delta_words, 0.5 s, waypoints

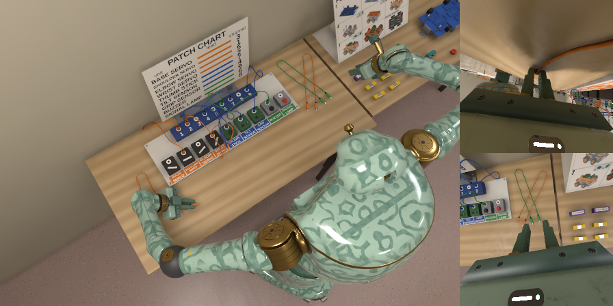R 477 1162 771, -31 87 39, 79 1 61, 26. L -129 1397 320, 75 65 13, -17 0 99, 11. Base. Camera 1412, 1 93 36, 100 -1 0

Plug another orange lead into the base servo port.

R right 0 L left 1 up 31 away 3 tipaway 2 cw 2 tipleft 5 close 11 B500500500
